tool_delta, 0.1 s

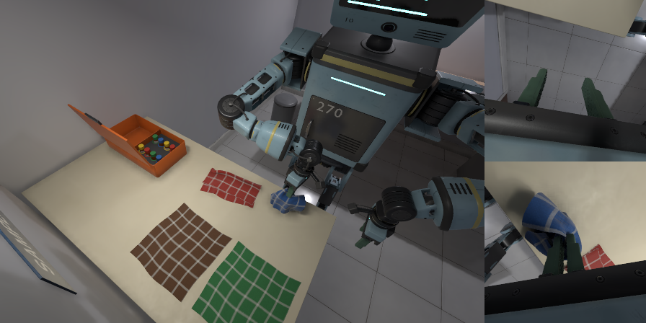R 230 717 486, -13 98 -12, -67 -18 -72, 7. L 438 691 305, 0 100 0, 54 0 84, 54. Base. Camera 831, 4 74 67, 100 -6 0

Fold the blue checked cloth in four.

R500517521513500500499 L500500500
